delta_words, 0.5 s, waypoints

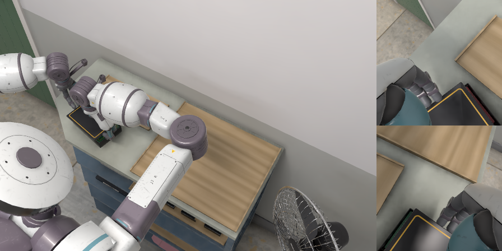R -333 1295 925, -37 86 36, 68 51 -52, 77, tips 22 10 153, 30 107 154, 6 107 155. L -430 1293 1017, 37 86 -35, 57 -51 -65, 78, tips 21 -10 153, 30 -107 155, 5 -109 155. Base. Camera 2267, 2 81 58, 100 -3 0

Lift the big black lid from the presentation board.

R right 14 away 25 tipaway 1 ccw 2 tipleft 1 close 15t500500500i500481500m500495499 L right 22 down 1 away 15 tipnear 1 ccw 1 tipright 1 close 17t500500500i500519498m501513499 B500500500
